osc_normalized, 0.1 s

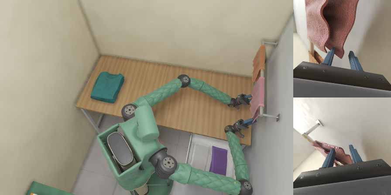R 872 -292 1095, 63 -32 71, 63 -31 -71, 44. L 1035 -148 1102, 47 -53 71, 48 -52 -71, 44. Base. Camera -107 -579 2698, 21 50 -84, 85 -52 -10

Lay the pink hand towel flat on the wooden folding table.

[0.001, 0.002, 0.031, 0.000, 0.000, 0.000, 0.20, -0.003, 0.001, 0.032, 0.000, 0.000, 0.000, 0.21, 0.000, 0.000, 0.000]
